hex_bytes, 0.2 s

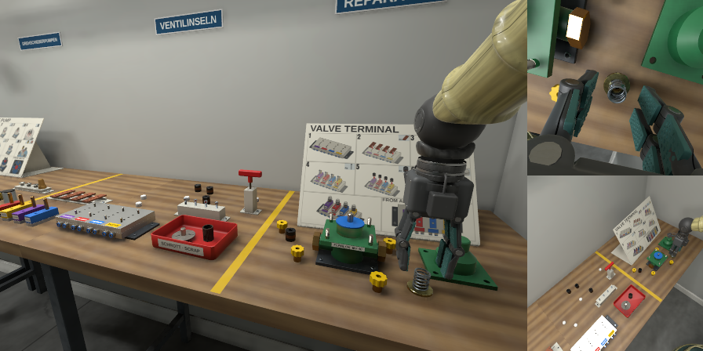R 272 256 396, -1 100 0, 94 1 -33, 51. Base. Camera 321, 0 26 96, 100 1 0

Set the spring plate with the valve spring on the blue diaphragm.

7FC8188D98008008008C1800800800
